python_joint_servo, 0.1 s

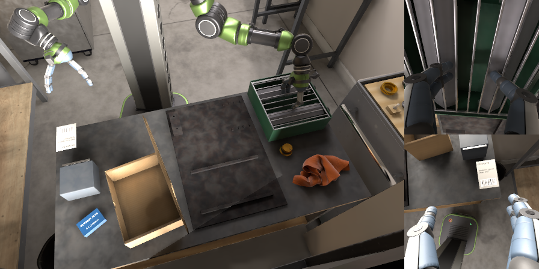R joints 5 -26 137 48 -97 71, 373 -142 219, 48 13 -87, 26 -97 0, 126, tips 0 -75 146, 12 74 147, -12 74 147. L joints 73 20 75 34 -74 122, 298 722 102, -1 -3 -100, 95 30 -2, 67, tips 0 43 145, 12 -41 147, -12 -42 147. Torso joints 734. Base. Camera 1009 386 982, -50 -2 -86, -5 100 0
right.servo_j([0.094, -0.450, 2.397, 0.834, -1.688, 1.240])
right.gripper.move(0.126)
right.move_thumb(0.000, -0.075, 0.146)
right.move_index(0.012, 0.074, 0.147)
right.move_middle(-0.012, 0.074, 0.147)
left.servo_j([1.270, 0.351, 1.301, 0.586, -1.286, 2.129])
left.gripper.move(0.067)
left.move_thumb(0.000, 0.043, 0.145)
left.move_index(0.012, -0.041, 0.147)
left.move_middle(-0.012, -0.042, 0.147)
torso.move(0.734)
base.move(0.000, 0.000, 0.000)

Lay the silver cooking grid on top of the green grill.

right.servo_j([0.095, -0.450, 2.397, 0.834, -1.688, 1.239])
left.servo_j([1.263, 0.334, 1.418, 0.561, -1.347, 2.176])
left.gripper.move(0.068)
